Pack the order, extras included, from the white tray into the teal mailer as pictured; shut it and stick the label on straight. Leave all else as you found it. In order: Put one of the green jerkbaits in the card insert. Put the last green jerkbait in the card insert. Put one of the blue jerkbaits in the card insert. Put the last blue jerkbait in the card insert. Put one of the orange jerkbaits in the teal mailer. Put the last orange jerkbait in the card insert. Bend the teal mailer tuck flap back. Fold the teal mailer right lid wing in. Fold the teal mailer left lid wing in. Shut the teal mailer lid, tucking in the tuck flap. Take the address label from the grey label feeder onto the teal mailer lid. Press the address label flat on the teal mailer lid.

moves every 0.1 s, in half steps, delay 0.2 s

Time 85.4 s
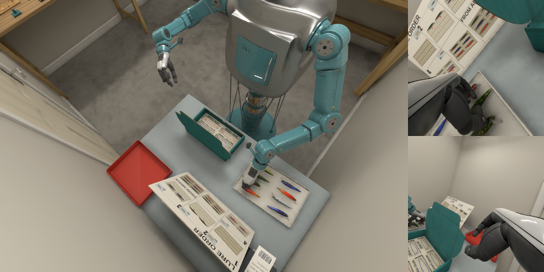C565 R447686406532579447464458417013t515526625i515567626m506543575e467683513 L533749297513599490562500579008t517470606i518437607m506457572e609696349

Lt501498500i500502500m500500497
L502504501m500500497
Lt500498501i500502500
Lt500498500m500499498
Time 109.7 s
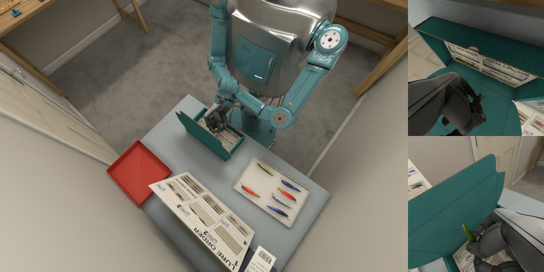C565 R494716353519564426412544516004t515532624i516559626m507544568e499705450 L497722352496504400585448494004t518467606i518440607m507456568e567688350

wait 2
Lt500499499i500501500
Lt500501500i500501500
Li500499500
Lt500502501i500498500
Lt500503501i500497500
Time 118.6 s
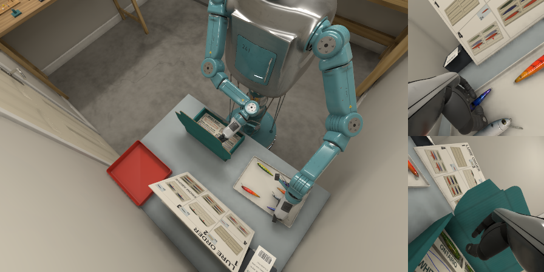C565 R499730344445582487444452433008t515530624i516564626m506543574e495689425 L559749263500600499547501588012t518473607i518435607m507457570e618682336

L502490501t500499500m500500502
L502474501m500500501
L500456500500498500500i500501500
L500444500i500503499
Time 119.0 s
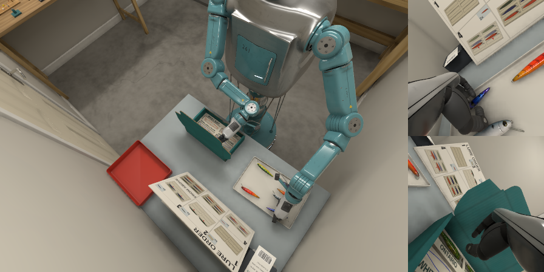C565 R499730344445582487444452432008t515530624i516564626m506543574e495689425 L560748263500600500547500588015t518473607i517430609m506457574e619681336

L501434498
L500446500
L500474500i500501500
Li500501500
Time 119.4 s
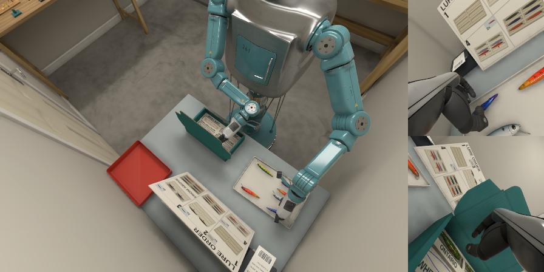C565 R499730344445582487444452432008t515530624i516564626m506543574e495689425 L560735263500600500546500589013t518473607i517432608m506457574e623677334

hold
hold
L499528497497500503500
L498554495491500505500
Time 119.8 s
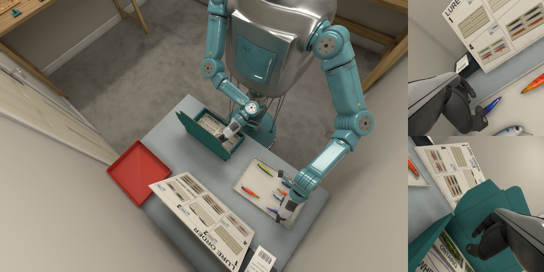C565 R499730344445582487444452432008t515530624i516564626m506543574e495689425 L560734263500600500546500589013t518473607i517433608m506457574e623677334

L498564495490498504500
L498558495490498504500
L499548497491498505500
L499532497
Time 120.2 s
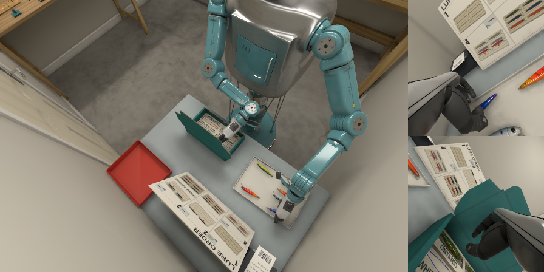C565 R499730344445582487444452432008t515530624i516564626m506543574e495689425 L559746261497600494545507589013t518473607i517433608m506457574e620682337

L501518498497500501500
L501510498t500498500i500502500
L500510500t500496500i500504501
Lt500496500
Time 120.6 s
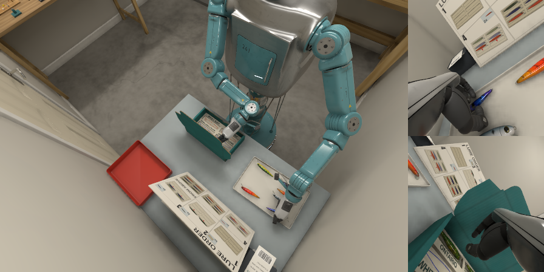C565 R499730344445582487444452433008t515530624i516564626m506543574e495689425 L559749261495599490545511589012t518472607i518434607m506457574e619684338

Lt500496500i500504501
Li500504501
Lt500498500i500504501
Lt500498500i500504501
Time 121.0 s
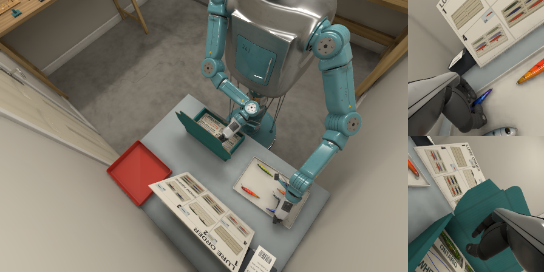C565 R499730344445582487444452432008t515530624i516564626m506543574e495689425 L559749260495599490545511589005t518468607i518439607m506457574e618684338

Lt500497500i500500501
Lt500500498i500501499
Lt500499498i500502499m500500497
hold
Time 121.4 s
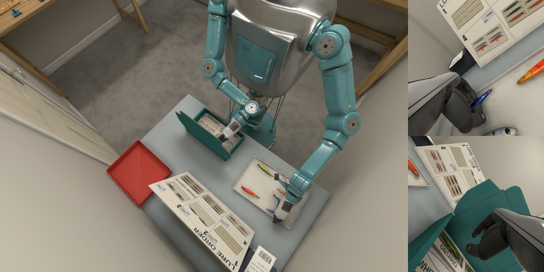C565 R499730344445582487444452432008t515530624i516564626m506543574e495689425 L559749260495599490545511589003t518467607i518440608m506457574e618684338

Lt500498499i500503499m500500497
Lm500500497
Lt500498499m500500497
Lm500500497
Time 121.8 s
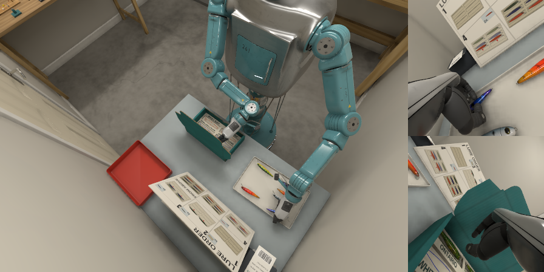C565 R499730344445582487444452432008t515530624i516564626m506543574e495689425 L559749260495599490545511589003t518467606i518441607m506457570e618684338

Lm500500497
hold
hold
R500498500501496498500t500496500i499504499 L501504503
R504494501502490494500 L501498503m500499499
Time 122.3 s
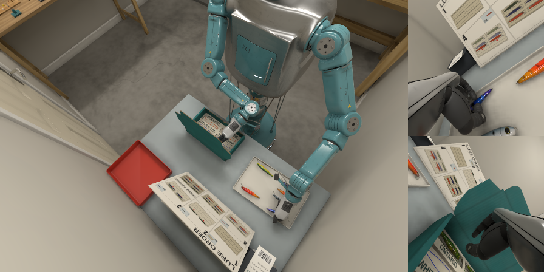C565 R499730344445582487444452432008t515530624i516564626m506543574e495689425 L559749260495599490545511589003t518467606i518441607m506457566e618684338

R507488503504482491500 L501492503
R508482507505476487500 L501484503
R511476511509468484500e437490522 L499472504
R513470512509460482500e430484524 L497462507501504498500
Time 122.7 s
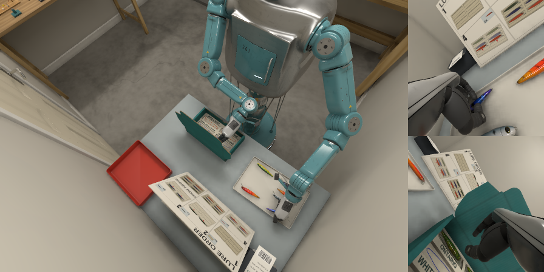C565 R500728345452586483450457425014t515527624i515567625m506543574e488689428 L559748261495599491545510589004t518467606i518441607m506456565e620683338

R514468512510458480500e431482526 L491454522503514497500t500499499i500502499m500500501
R514468512511458479500 L485452542506526496500m500500502
R513470510513456479500 L477460568507540492500
R513470510512456481500 L469470593509552489500
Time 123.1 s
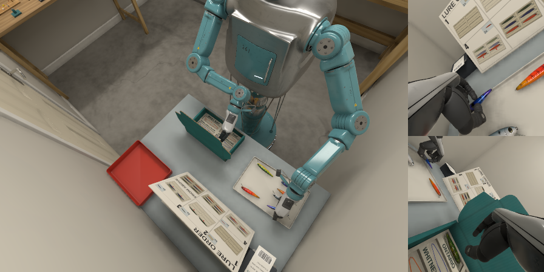C565 R504722347471593477470469410014t515527624i515567625m506543574e474686433 L557739266497600493554508584004t518467606i518441607m506456566e625679337

R513470512512456481500 L463480608510562487500
R513470512512456481500 L462482616509566484500i500503499
R511470509509456482500e452456513 L461482618506568481500t500498499
R511472509507456481500e454454514 L462482621504570480500i501504499m500500499
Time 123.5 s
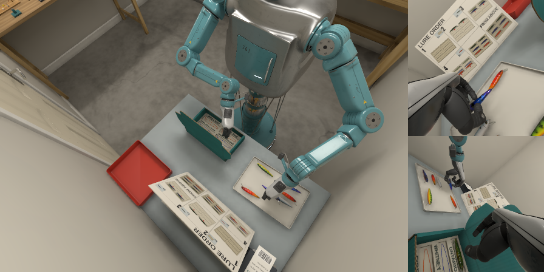C565 R508715350491597480498479402014t515527624i515567625m506543574e463679438 L550733287505600498584497555004t518467606i518440607m506456567e631673335

R509474510504456480500e458458518 L464480621499570482500
R508476512502456479500e462460519 L464478621496570483500
R507478516498456478500e465460518 L463480623492570484500m500500499
R505480515496456479500 L461482622489572485500
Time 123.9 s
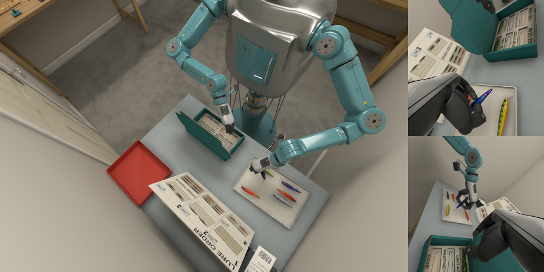C565 R511709352510598483527481406014t515527624i515567625m506543574e454670441 L543729313517598491598484508004t518467606i519441608m506456566e628672333

R502482516492458477500 L461482622487572488500
R502484516488460476500 L463482619486570492500
R505492515488462476500 L467486609487564495500t500498499
R508500512487466478500 L472488596486558497500i500503498
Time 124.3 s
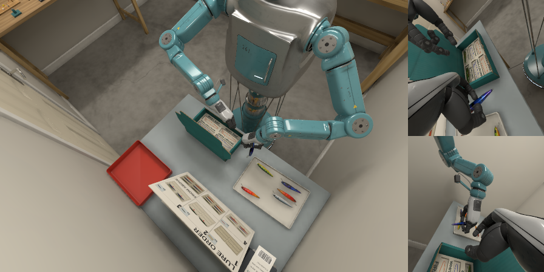C565 R513705356531594483551469420014t515527624i515567625m506543574e448663445 L535725338516595472588473460004t518467606i519441608m506456566e618677332

R516512509490474481500 L477490577490548498500m500500501
R518522503494482487500 L482492562492536499500t500499499
R515522500498490495500 L486494544494526500500m500500502
R512518498 L492496531497518501500
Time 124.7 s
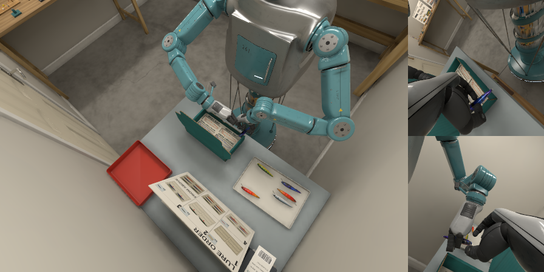C565 R516707358546587485560456433014t515527624i515567625m506543574e452672446 L529723355505591460568467434004t518467606i518441608m506456566e607681333

R504508500500498500500 L496498516500510500500
hold
R500500500
hold
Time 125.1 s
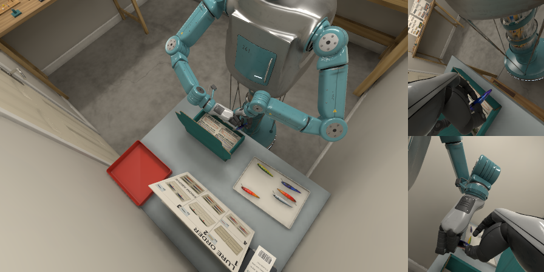C565 R517709358547587485562456435014t515527624i515567625m506543574e453674445 L528723359502591458562466429004t518467606i518441608m506456567e604682333

R503504499
R510516497497500503500
R519530495496500505500
R524536495
R522534494499498504500
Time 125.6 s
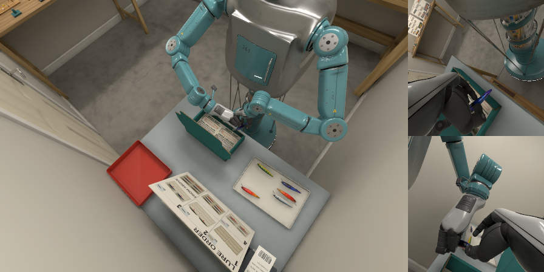C565 R519711357546587484562456435014t515527624i515567625m506543574e455675445 L528723359502591458562466429004t518467606i518441608m506456567e604682333

R515528495
R508518497t500502500i500499500
R503508499t500504500i500497500
hold
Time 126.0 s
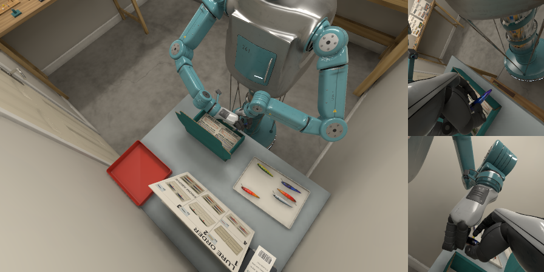C565 R523718356544588484564456436014t515527624i515567625m506543574e458678443 L528723359502591458562466429004t518467606i518441608m506456567e604682333

Rt500504500i500497500
Rt500503500i500497500
Rt500503500i500497500
Rt500503500i500497500
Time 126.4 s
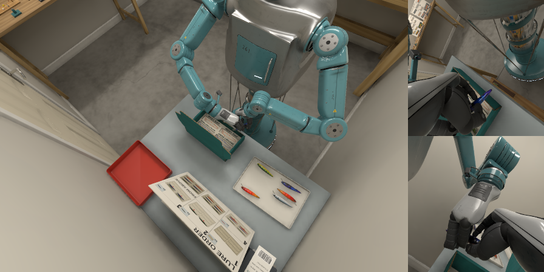C565 R523718356544588484564456436008t515531624i515564625m506543574e458678443 L528723359502591458562466429004t518467606i518441608m506456567e604682333

Rt500503500i500497500
Rt500498500i500498500
Rt500502499i500497499
Rt501504499i501496499m500500497
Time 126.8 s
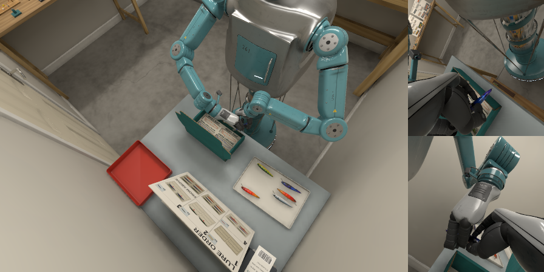C565 R523718356544588484564456436005t515533624i515562625m506543574e458678443 L528723359502591458562466429004t518467606i518441608m506456567e604682333

Rt501506499
Rt500505499m500500497
Ri500496499m500500497
Rm500500497
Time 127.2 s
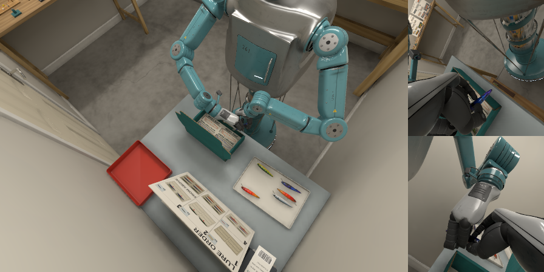C565 R523718356544588484564456436004t515533624i516561625m506544572e458678443 L528723359502591458562466429004t518467606i518441608m506456567e604682333

Rm500500497
hold
Rm500500498
hold
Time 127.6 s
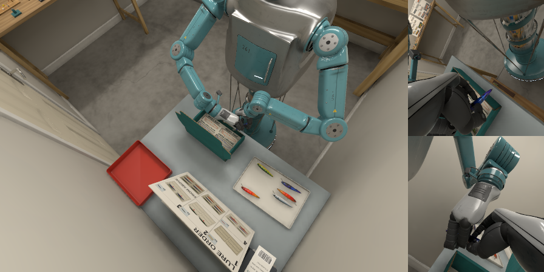C565 R523718356544588484564456436004t515533624i515561625m507544567e458678443 L528723359502591458562466429004t518467606i518441608m506456567e604682333

hold
Lt499499500i500501499
Lt501500500i500501500
Lt500501500i500499500
Lt500502500i500498500
Lt500503500i500497500
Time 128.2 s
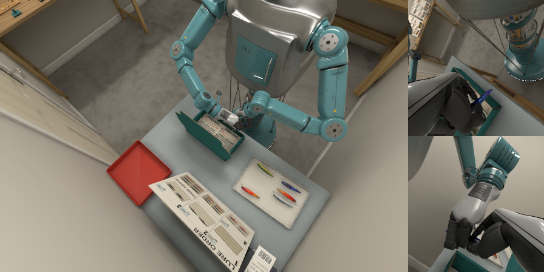C565 R523718356544588484564456436004t515533624i515561625m507544567e458678443 L528723359502591458562466429004t518467607i518441608m506456568e604682333

Lt499505501i499494500m500500501
Lt499505500i499493500m500501504
Li499495500m500501505
Lm500500505
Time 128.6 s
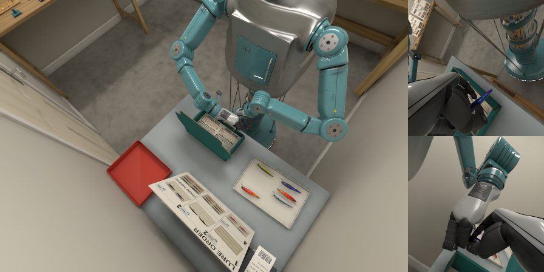C565 R523718356544588484564456436004t515533624i515561625m507544567e458678443 L528723359502591458562466429012t518472607i518435608m506456569e604682333

Lm500500503
L499494504
L499486508
L499472513
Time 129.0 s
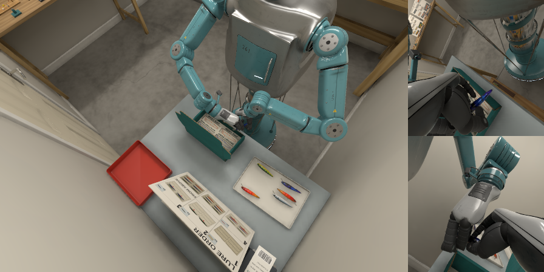C565 R523718356544588484564456436004t515533624i515561625m507544567e458678443 L528722359502591458562466429014t517474606i517433608m506457574e604682333

L499458519
R497500501500504500500 L499448523
R490500503501508498500 L503446525501496496500
R480502507503514497500 L508436527511488489500
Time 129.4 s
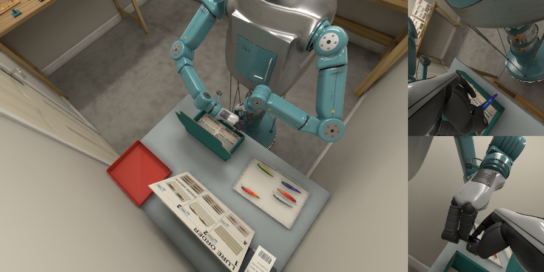C565 R523718356544588483563456436004t515533624i515561625m507544567e458678443 L528714363502591458562466429014t517474606i517433608m506457574e600681332

R470506510507522499500e475484524 L520422532522478479500e450476486
R460506514510532497500e465474533 L533418513533466477500t500499500i500501500e484464476
R447506519510540496500 L548428476541452484500e550462473
R445508525512546492500 L558448437540444497500e618466481
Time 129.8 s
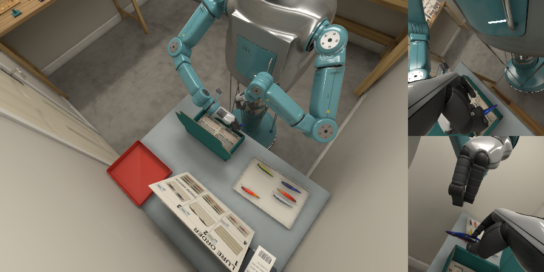C565 R517719358543588480551458425004t515533624i515561625m507544567e453675448 L533699369518595473569469434014t517474606i517433608m506457574e592676329

R445506523512548492500 L558470405532446513500
R446504526513548490500 L554492388518448520500
R443506524513550490500 L553512385507448520500
R440506525515552491500 L551526389501448518500
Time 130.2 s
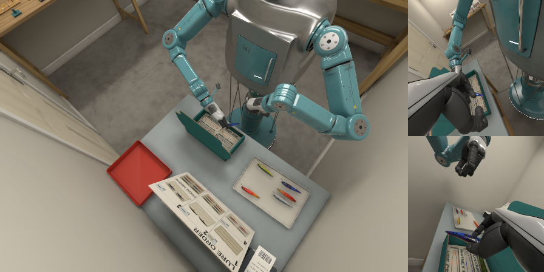C565 R505720363540588474520464409004t515533624i515561625m507544567e450676462 L544692352516599503591487460013t517473606i517433608m506457574e623667328

R442504526515550491500 L550538393497448512500
R446502528513550490500 L548548397495448507500
R446500528513550488500 L547556400492448503500
R448496528514548486500 L547560405490446503500
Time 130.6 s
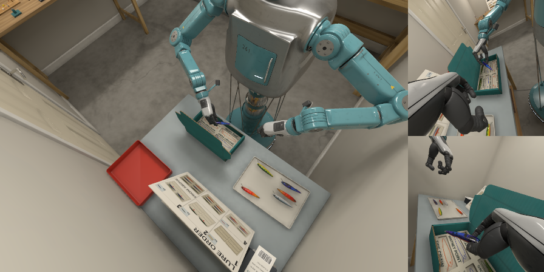C565 R492721369536588468482473405004t515533624i515561625m507544567e456686476 L555699329504600507600496498013t517473606i517433608m506457574e647647335

R449494531513548484500 L548562409493442501500
R454506529512544486500 L551564411496438500500
R459526520510538487500 L554566414496434500500
R470540511506526490500 L555568419494432500500
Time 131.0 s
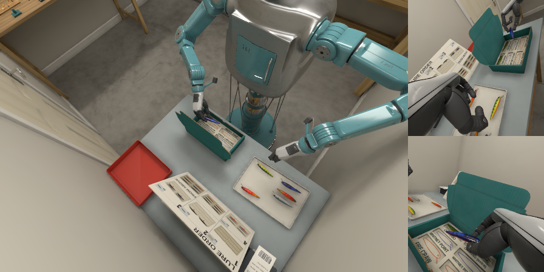C565 R481721375534587465448486415004t515533624i515561625m507544567e460689484 L565712310501600503592498539013t517473606i517433608m506457574e649632335

R481544505502514494500 L552570426496432500500
R491536501501506498500 L543568442497440501500
R496524499 L531562461498456499500
R501514498 L518552477498474499500
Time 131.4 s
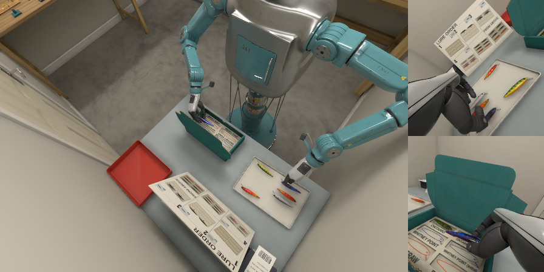C565 R476729376534586463437491423004t515533624i515561625m507544567e464692486 L575726294500600501564499576013t517473606i517433608m506457574e650641336

L506540490498488499500
L501526496
L500512500498498499500
hold
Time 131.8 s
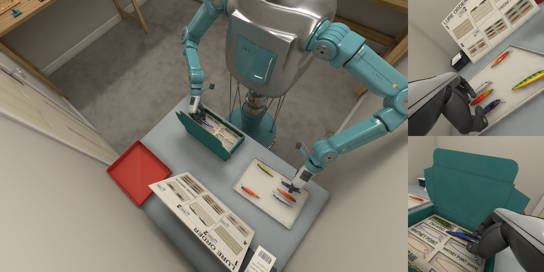C565 R476731376534586463437491423004t515533624i515561625m507544567e465693486 L578735291500600501555500584013t517473606i517433608m506457574e649651338

hold
R496518500496500494500 L497522497505504498500
R492536499490502487500t502505499i501495499m500501499e502500512 L496546494509508495500
R490542498487502484500 L494556493509508493500
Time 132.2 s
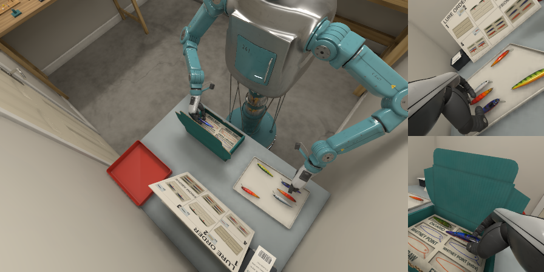C565 R476732376535585462437491423004t515533624i515561625m507544567e465693486 L578737291501600501555499583013t517473606i517433608m506457574e649653338

R490540498488502487500t501505499 L494552493509508493500
R491534501491502490500 L495538496509506495500
R496528500 L497526497503504497500
R498518499497500497500 L501516498
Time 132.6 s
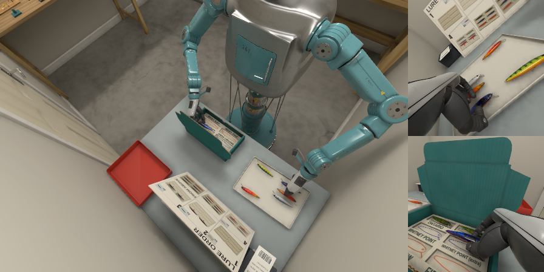C565 R475740375543578455435492425005t516533624i516561625m507545566e466694488 L577747289506600508560490580013t517473606i517433608m506457574e644663338

R501512498t500504499i500496499 Lt500498500i500503500
Rt500501500i500499500 L500504500500500500500t500496500i500505500
Rt500499500i500501500 L499504502t500496500
Rt500499500i500501500 L500504500t500496500i500505500
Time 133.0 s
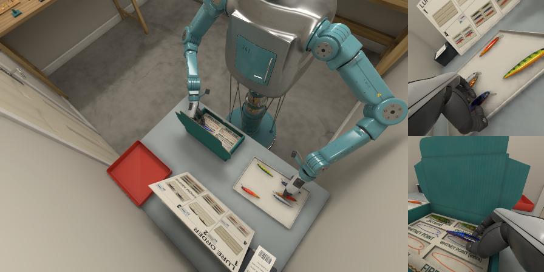C565 R474743375544577453435492425005t516533624i515562625m507545566e467694487 L577750289506599508560490579010t517472607i518436608m506457574e643665339

Rt500498500i500502500 Li501505500
R500494500i500501500 Li501505500
R502486501 Lt500502499i500501499
R501474503t500499500m500500502 Lt500499498i500502498m500500499
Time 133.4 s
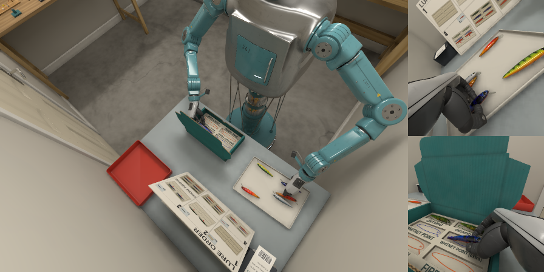C565 R475743375544577454435492425008t515531624i516564626m507545566e467694488 L577750289506599508560490579005t517469607i518440608m506457574e643665339

R503464503 Lm500500497
R504456506t500499500 Lt501497499i501503499
R504456506m500500502 Lm500500497
R503472503 Lm500500497
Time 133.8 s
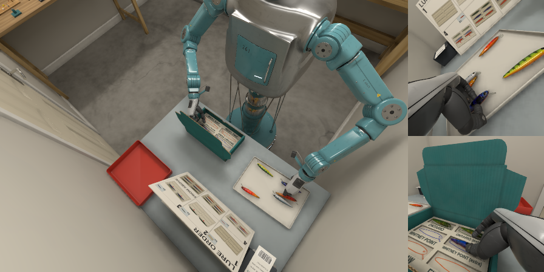C565 R475735376544577453435492425009t515531624i516564626m507545568e465693489 L577750289506599508560489579005t517469606i518441607m506457571e643665339

Rm500500502 Li500503499m500500497
Rm499500502 Lm500500497
hold
Rm500500502 Lm500499498
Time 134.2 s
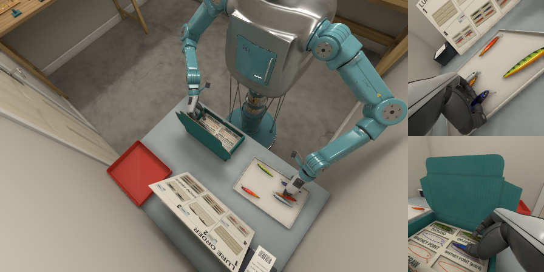C565 R476732377544577454435492425009t515530624i516564626m507544570e465692490 L577750289506599508560490579005t518468606i518441607m506457568e643665339

Rm500500502 L500496500
Rm500500502 L500490500
Rm500500502 L500486500
L500482500
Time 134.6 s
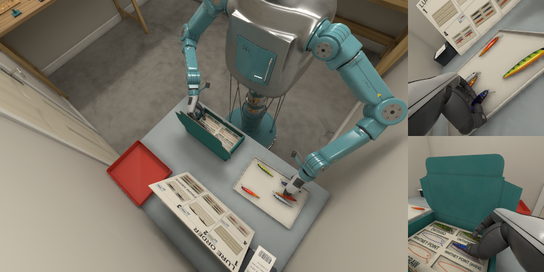C565 R476732376544577454435492425009t515530624i516564626m506544572e464692490 L577749289506599508560490579005t518468606i518441607m506456566e643664338

L500474500
Rm500499501 L494464504
L484456513
L472450526499500502500
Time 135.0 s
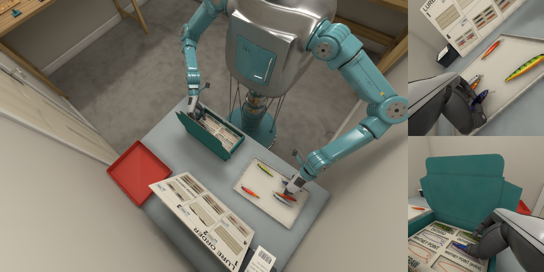C565 R476732376544577454435492425009t515530624i516564626m506544573e464692490 L577744290506599508560490579005t518468606i518441607m506456566e645661338

L452454543497500503500
L433466559497502503500
L422474570497502503500
L416478574496502505500
